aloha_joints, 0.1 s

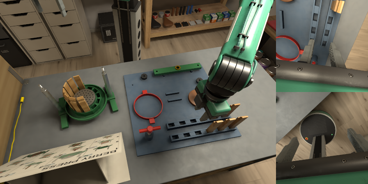R joints 93 42 -80 132 -81 97 -90, 402 -135 330, 0 0 -100, 0 -100 0, 110. L joints 96 64 -111 76 97 -77 -50, 621 551 188, -1 -1 -100, 87 49 -1, 34. Torso joints 760. Base. Camera 922 426 684, -53 -18 -83, -30 95 -2
[1.682, 1.119, -1.929, 1.333, 1.691, -1.337, -0.871, 0.31, 1.624, 0.731, -1.401, 2.296, -1.405, 1.698, -1.562, 1.00, 0.760, 0.000, 0.000, 0.000]

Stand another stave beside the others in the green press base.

[1.642, 1.155, -1.908, 1.242, 1.690, -1.328, -1.003, 0.31, 1.625, 0.731, -1.401, 2.296, -1.405, 1.698, -1.563, 1.00, 0.760, 0.000, 0.000, 0.000]
